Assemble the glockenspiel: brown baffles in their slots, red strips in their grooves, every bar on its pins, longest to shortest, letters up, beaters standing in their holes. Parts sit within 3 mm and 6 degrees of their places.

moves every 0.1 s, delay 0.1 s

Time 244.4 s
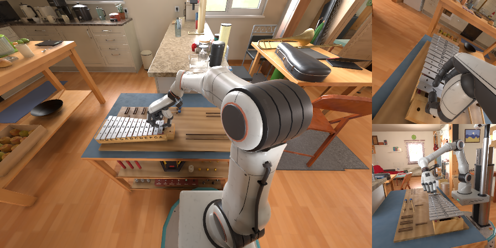C548 R466634366499599484400500506006t524546655i525583657m509564589r485561579l469560572e531535287 E500548

R501503500
R501503500
R501499499
Rt502513493i502490496
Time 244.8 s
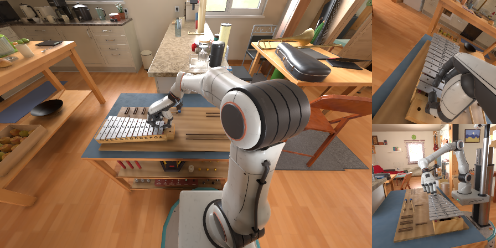C548 R466635366499599484400500506006t524546656i526583656m509564589r485561579l469560572e531535288 E500548

hold
hold
hold
hold
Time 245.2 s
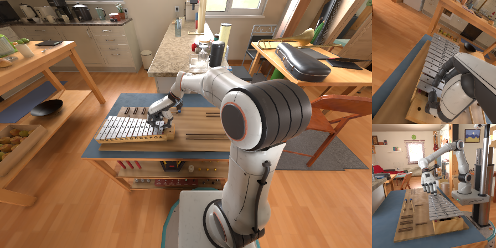C548 R466634366499599484400500506006t525547655i526583657m509564589r485561579l469560572e531535288 E500548

Rt501511495i502490496
Rt500505498i500495498
Rt500499500i499500500
Ri500501500
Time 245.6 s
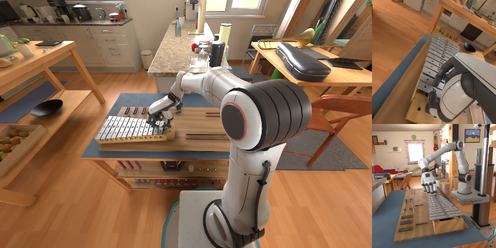C548 R466634366499599484400500506006t525546655i526583657m509564589r485561579l469560572e531535288 E500548

Rt500498500i500503500
Rt500497500i500504500
Rt500495500i499505500
Ri499508500m500498507r500498506l501498505
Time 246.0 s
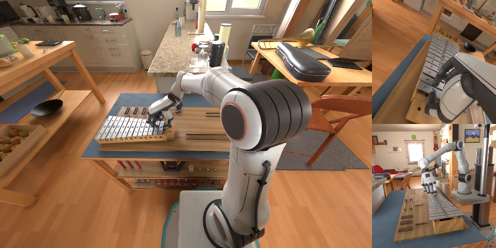C548 R466635366499599484400500506010t525544655i526586657m509564589r485561579l469560572e531535288 E500548

Rt500498500i499507500m500497510r500498505l500498504
Ri499506500m500498512r501497510l500497508
Rm500500509r501500506l500499505
R501497500m500501506r500500505l501500504
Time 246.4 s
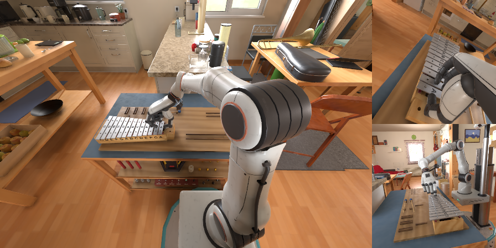C548 R466635366499599484400500506015t524541655i524594656m509561600r486558588l469556579e531535288 E500548

R501493500t500501500r499500503l501500502
R501485499i500498500l501500502
R500478499i500497500m499500501r500499502l500500502
R500476500r500499502l500500502
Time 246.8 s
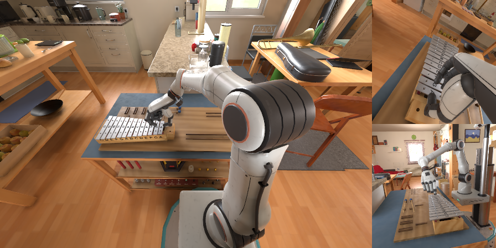C548 R466630366499599484400500506015t525542655i524594656m509562604r486558592l470556582e531535287 E500548

R501480499m500500501
R501487499l501499501
Rl501499501
hold
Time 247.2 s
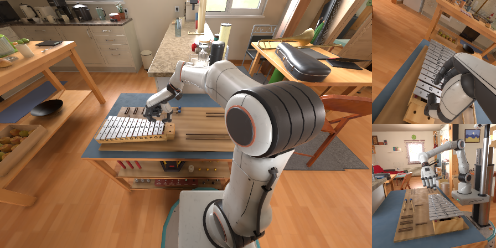C548 R466623366499599485400500506014t525542655i524592656m509562605r486557594l470556584e532534284 E500548

hold
R502501504500503500500i500499500
R503503509499508501500t500504499i501495500
R504506515498512502500
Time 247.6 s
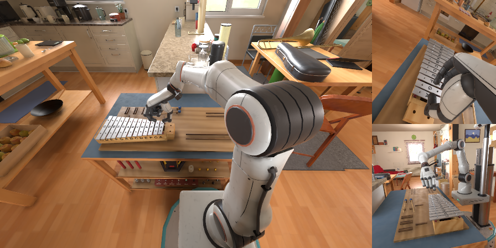C548 R466624367499599484400500509013t525542655i524592656m509562605r486557594l470555585e532534285 E500548

R505508519497515503500t500504500i501495500
R505508520497517503500i500496500
R505508520498518503500t500502500
R505509520499519503500t500502500
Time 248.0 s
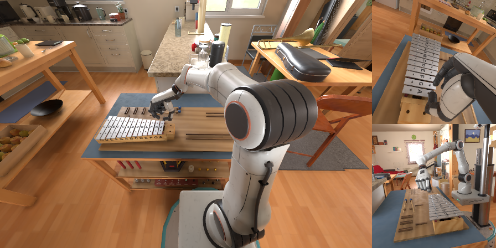C548 R467627376490598480405497532006t525546655i525586657m509562605r486557594l470555585e532535287 E500548

R506509520499519504500t500501499i500497499m500500499r500500499l500500499
R506509520499518504500t500501500i500499500m499500500r500501500l501500500
R506509521499518504500t500502499i501497499r500500499
R506509521500519504500t500501500i500501500m500500501r500500501l500500501
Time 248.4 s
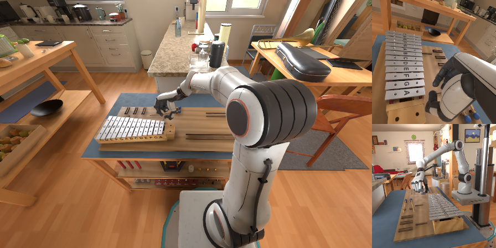C548 R469632385480596481418494557003t525548654i525584656m509562605r486557593l470555584e533535289 E500548

R506509520500519504500
R505508519500519504500
R505508519501519503500
R505509519501519503500
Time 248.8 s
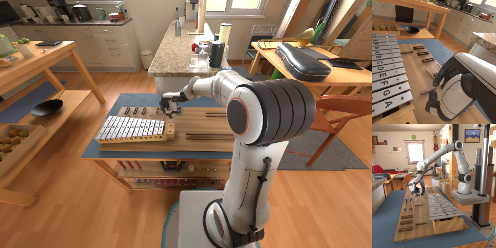C548 R470636394469594486438491578003t525549654i526585656m509562606r486557594l469555585e534536290 E500548

R505509519501519504500
R505509519502519504500
R505509518502518503500
R504509518502518503500
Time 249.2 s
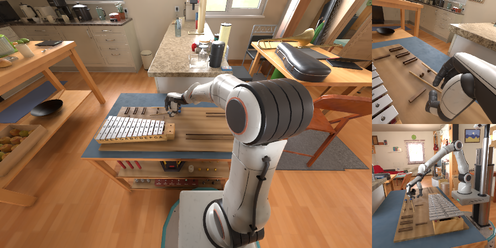C548 R472640404461592496463488592003t525549654i526585656m509562606r486557594l469555585e533536290 E500548

R503508517502517503500
R503506513502514503500
R503504509502510502500
R502502504501506500500
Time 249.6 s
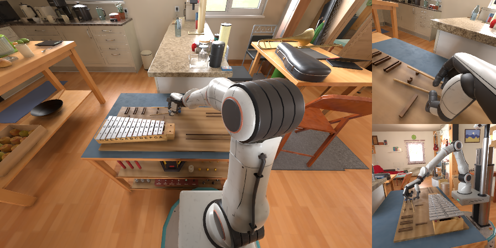C548 R473643412456590507485485598003t525549654i526585656m509562606r486557594l469555585e532537292 E500548

hold
hold
hold
hold
hold
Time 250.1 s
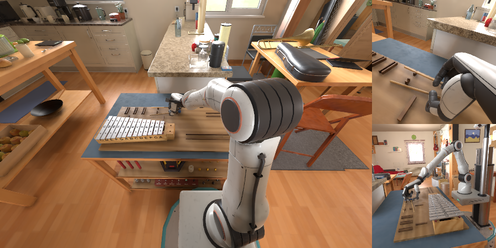C548 R473644413457590509488485598003t525549654i526585656m509562606r486557594l469555585e532537292 E500548

R500498499
hold
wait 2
R500500499
R500502500
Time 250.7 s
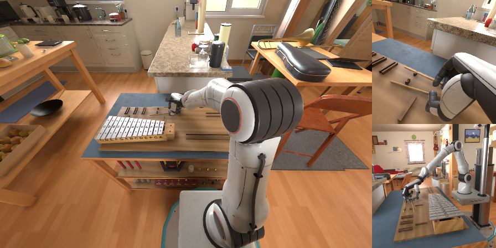C548 R473644413457590509488485598003t525549654i526585656m509562606r486557594l469555585e531537292 E500548

R500504500
R500504500
R500504499
R501504499
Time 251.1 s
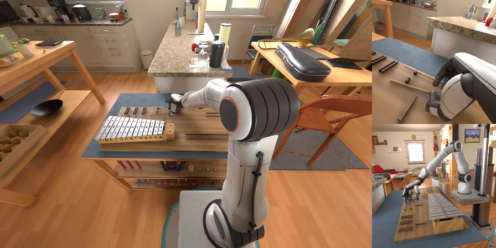C548 R472646413457590509488485598003t525549654i526585656m509562606r486557594l469555585e531537293 E500548

R501504499
R501504499
R501504499
R501504500
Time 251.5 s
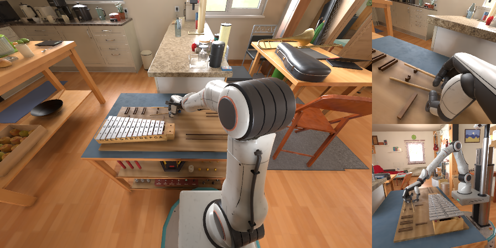C548 R473648413457590509488485598003t525549654i526585656m509562606r486557594l469555585e531538294 E500548

R501503500
hold
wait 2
R500499499t499504500i500495500
hold
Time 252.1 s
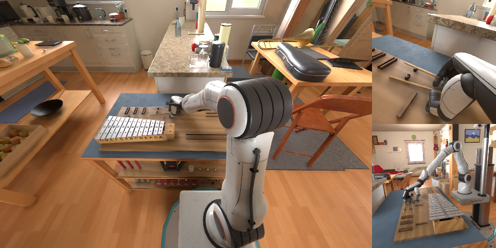C548 R473650413457590509488485598003t525549654i526585656m509562606r486557594l469555585e531538295 E500548

Rt500504500
Rt500503500i500495500
Rt500503500
Rt500503500i500495500
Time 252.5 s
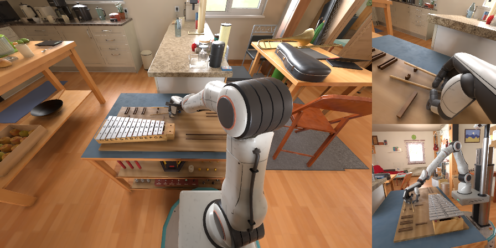C548 R473650413457590509488485598000t524553654i526580657m509562605r486557594l469555585e531538295 E500548

Rt500503500i500495500
Rt500500499i500498499r500500499l501500499
Rt501502498i501497497m500500497r500501497l501500497
Rm500499495r500500496l501501496
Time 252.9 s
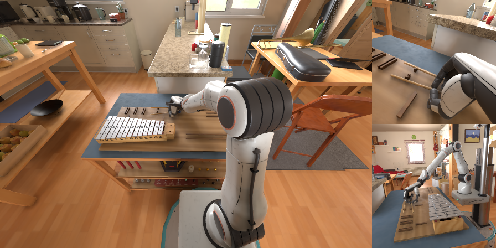C548 R473649413457590509488485598000t524555655i526577658m509561605r486557594l470555585e531538295 E500548

R501497499t501504499i501496499r500500496
R501492499i500496499m500500495r500500496l501501496
R501482499t500503499i500498499m500500495r500500496
R500472500r500501496l500501497
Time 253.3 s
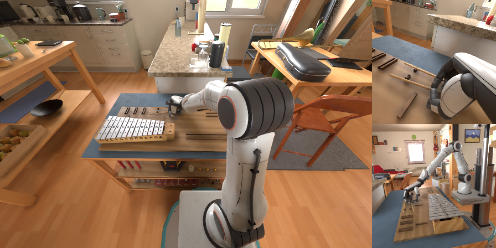C548 R473648413457590509488485598000t524555655i527576657m509561600r486557589l470556580e531538294 E500548

R500465499500499500500i500498498m500501497r500501497l500501497
R499463496500498500500t501504498i501497498m500501497r500501497l500501497
R498461496500498499500i501496498m500501497r500501497l500501497
R494463489500495497500t501505498m500501496r499501497l500501497
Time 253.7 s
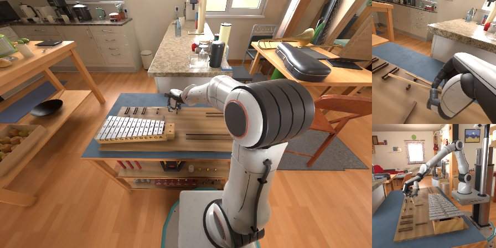C548 R472634412457590509487485598000t524555654i526576656m509562595r486558585l470558576e533535287 E500548

R488466479499491494500i501495498r499501497
R484471471499488491500m500501497r499501497l500501498
R483480466499486489500t501506497m500501498r500502498
R484486464499485488500i501494497
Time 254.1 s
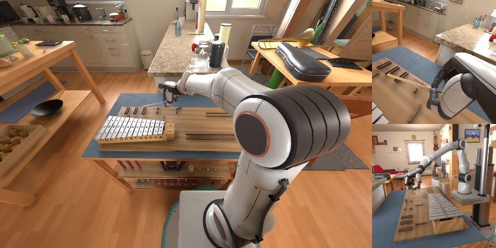C548 R468620404464593504475486596000t525555655i527576657m509563591r485559581l469559573e534533278 E500548

R487487463499485487500t501507497r500502499
R492487463499485487500
R497488463499486486500
R501488466500487485500
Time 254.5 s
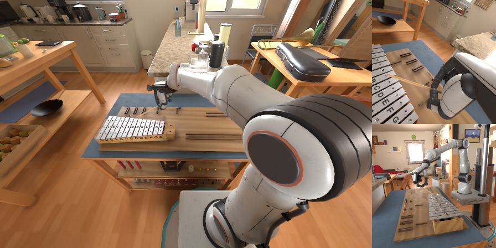C548 R463615388482598498454493588000t525555655i527576657m509564590r486561580l469560572e536531271 E500548

R504488469500488484500
R507488472501490483500
R510489476502491483500
R512489480503491483500
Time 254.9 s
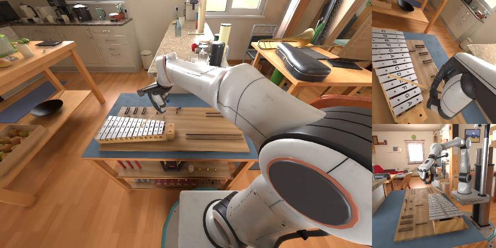C548 R466610375506600499440504580000t525555655i527576657m509564590r486561580l469560572e538531264 E500548

R513490484505492483500
R514490487507493483500
R514491491508494483500
R513491494509495483500
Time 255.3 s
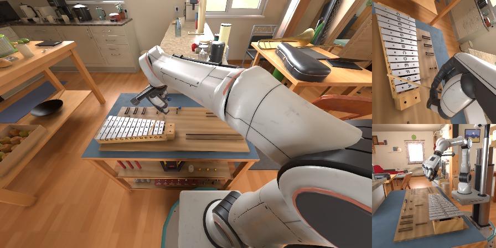C548 R473605369530595510434513574000t525555655i527576657m509564590r486561580l469560572e541531259 E500548

R511493496510496484500
R510493499512496485500
R509493501513496486500
R507494501514496488500
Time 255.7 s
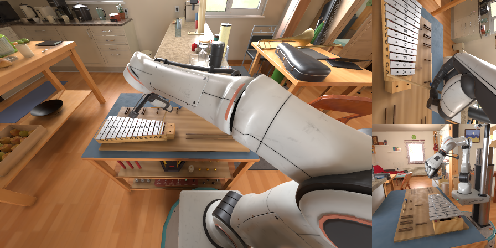C548 R479600369550582528433516572000t525555655i527576657m509564590r486561580l469560572e544531256 E500548

R504494502515496489500
R502494502516496490500
R499494502516496492500
R498495502517495493500
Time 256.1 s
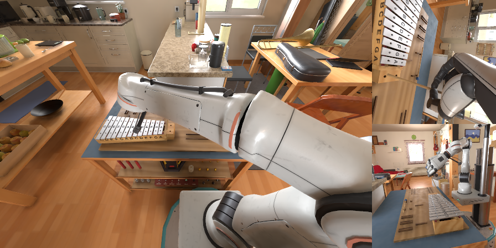C548 R482596371560564548431510572000t525555655i527576657m509564590r486561580l469560572e548531255 E500548

R497497502517495494500
R497501501514496495500
R498507501510497496500
R499512501506498497500
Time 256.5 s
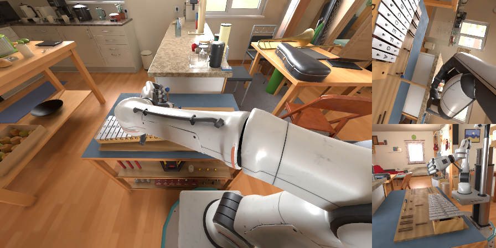C548 R480593373561546565427499569000t525555655i527576657m509564590r486561580l469560572e549531255 E500548

R500511500
R501506500
R501502500500500500500t501506497i500495498m500500499
Rt501504498i500497499
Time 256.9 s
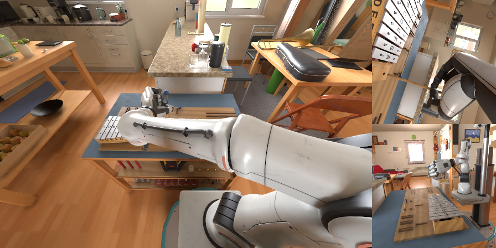C548 R479597373561541568426497567000t525555655i527576657m509564590r486561580l469560572e548531256 E500548

Rt501503498m500500502r500499501l501499501
Rm500499504r500499502l501499502
Rr500499503l501499503
Ri500498499m500499503
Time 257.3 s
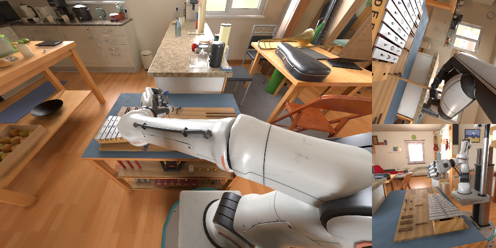C548 R479597373561541568426497567000t525555655i526576657m509563591r486560581l469559573e548531256 E500548

R502500500
hold
hold
hold
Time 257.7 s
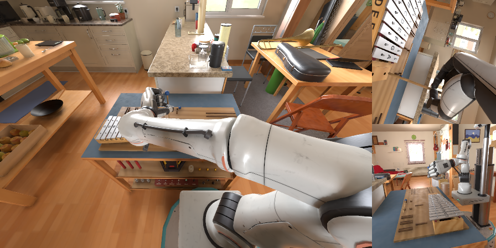C548 R480598373561541568426497567000t525555655i526576657m510562594r486560583l469558575e548531256 E500548

R501500499
R502501498
R503502497
R504502497
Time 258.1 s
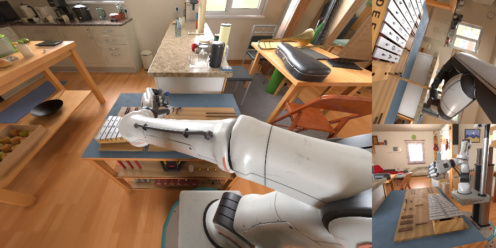C548 R480598373561541568426497567000t525555654i526576657m510562594r486560583l469558575e548531256 E500548

R504502498
R502502500
R501502501
R501502502
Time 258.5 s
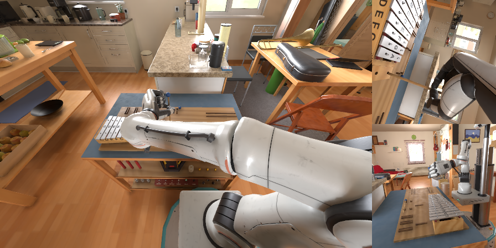C548 R481599372561541568426497567000t525555654i526576657m510562594r486560583l469558575e549531255 E500548

R502502502
R502502502
R502502502
R502501503
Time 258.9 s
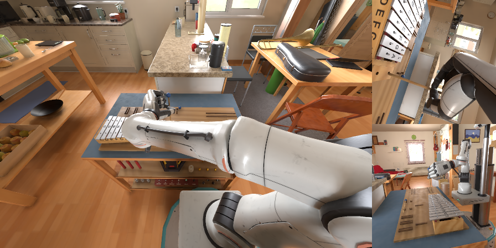C548 R481600373561541568426497567000t525556654i526576657m510562594r486560583l469558575e548531256 E500548

R501501502
R501502501
R500503500501500500500
R501499500500500500500i501497498r500500501l501499501
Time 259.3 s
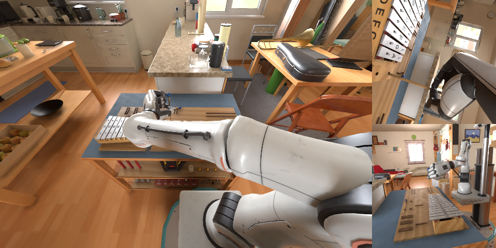C548 R481601374561541568426497567000t525556654i526576657m510562594r486560583l469558575e547531256 E500548

R502498500
Rt500503498
Rr500500499l500500499
hold
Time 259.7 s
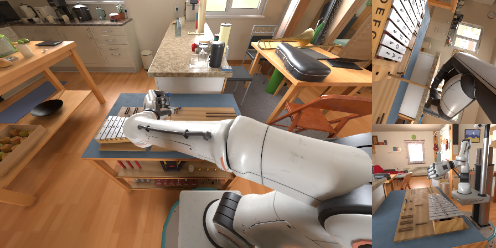C548 R481601374561541568426497567000t525555654i527576657m510562594r486560584l470557576e547531256 E500548

hold
R501497500
R501495500
R501493500
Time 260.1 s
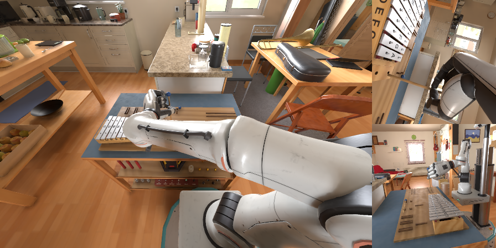C548 R481600374561541568426497567000t525555654i527576657m510562594r486560583l469558575e548531256 E500548

R501493500
hold
R501498500
hold
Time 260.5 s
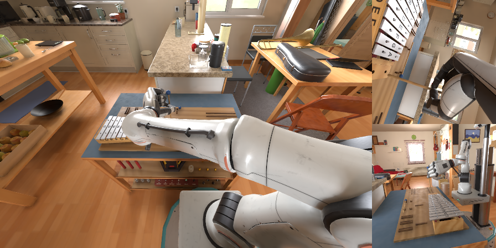C548 R481598374561541568426497567000t525555654i527576657m510562594r486560583l469558575e548531255 E500548

hold
R499501499
R498502498
R497501497
R497501497
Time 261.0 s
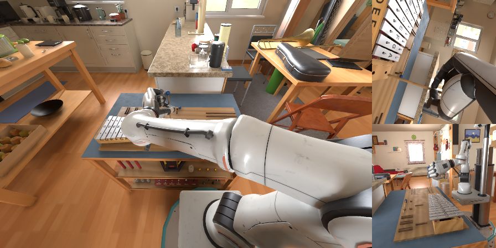C548 R481599374561541568426497567000t525555654i527576657m510562594r486560583l469558575e548531256 E500548

hold
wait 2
R501500500
R501501500
R501502501
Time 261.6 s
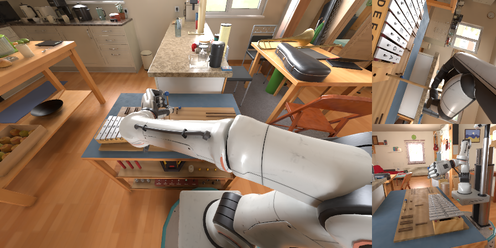C548 R480599373561541568426497567000t525555654i527576657m510562594r486560583l469558575e547531256 E500548

R502502501
R502502501
R501502502
R501502502
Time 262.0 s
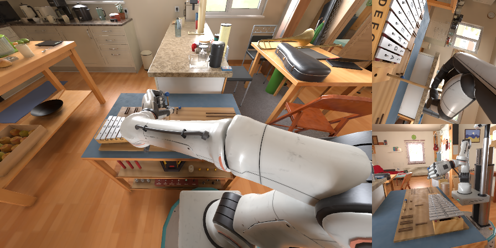C548 R480600373561541568426497567000t525555654i527576657m510562594r486560583l469558575e547531256 E500548

R502501502
R502501503
R502502503
R502502502
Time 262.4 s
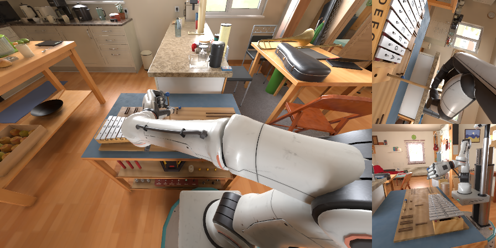C548 R480601375561541568426497567000t525555654i527576657m510562594r486560583l469558575e546531257 E500548

R501502500501500500500
R501502499
R500503497501500500500
R500504496502500500500
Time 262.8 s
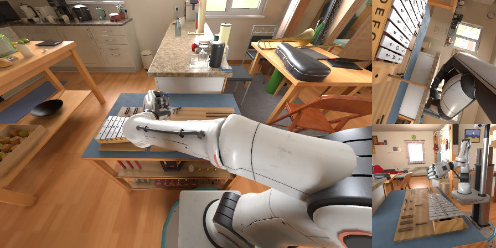C548 R480602375561540568426497567000t525555654i527576657m510562594r486560583l469558575e545531257 E500548

R500504496502500499500
R501504497502500499500t500504499r500500501l501500501
R501505497502500500500i500496498r499500500l501500500
R500505497502500500500t500503499i500497499
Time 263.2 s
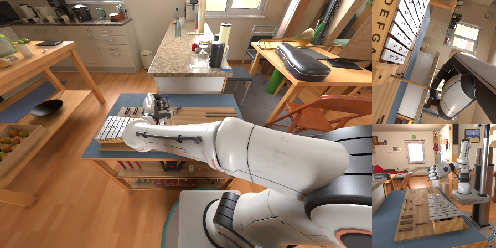C548 R480604374561538570426496567000t525555654i527576657m510562594r486559583l469558575e545531258 E500548

R500505498
R501505499l500500501
R502505499501500500500
R501505499
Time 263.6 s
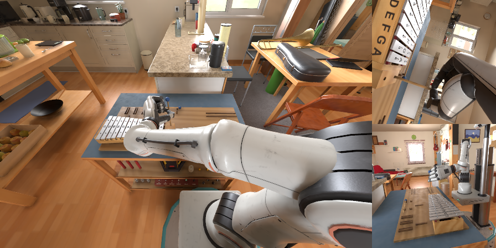C548 R480607373561536570426494567000t524555655i526576657m510562594r485559583l469557575e544531259 E500548

R501505500
R501505500
R501505499501500500500
R501505498502500500500
